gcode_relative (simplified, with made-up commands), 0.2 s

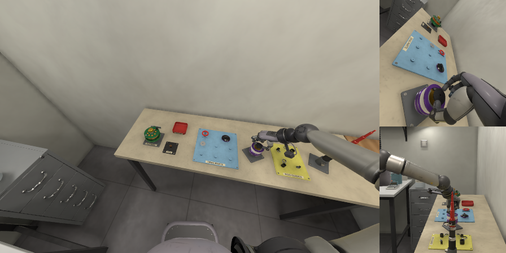R 477 -336 84, 1 0 -100, 68 73 1, 16, tips 14 19 91, 14 57 92, 6 38 53, -9 36 47. Base. Camera 128 -1 620, 66 1 -75, 2 -100 0

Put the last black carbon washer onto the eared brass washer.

G91 G1 X0.2 Y-0.4 Z-3.4 A0.0 B0.0 C0.0 S0.8
